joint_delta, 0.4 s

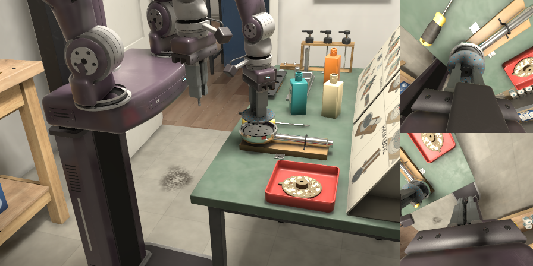R joints -10 -14 20 131 0 44 -154, 282 -150 251, 1 0 -100, -27 -96 0, 10. L joints -20 13 35 109 -1 24 62, 354 83 111, -1 1 -100, 66 -75 -2, 27. Torso joints 733. Base. Camera 618 -927 577, -36 82 -45, 93 37 -7

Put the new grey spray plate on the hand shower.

R500500500500500500499490 L499529517486506464497490 B500500500
